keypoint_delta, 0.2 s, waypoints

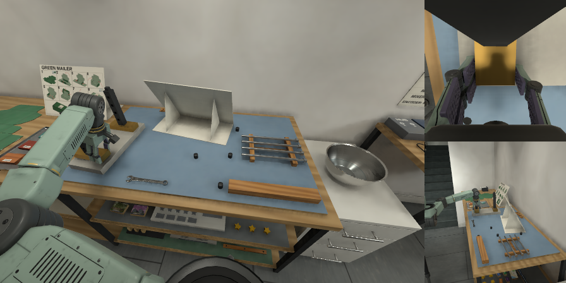R -464 481 476, -30 95 7, 22 0 98, 53. Base. Camera 555, 0 66 75, 100 0 0

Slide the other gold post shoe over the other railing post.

R500507500502499509498499491 B500500500
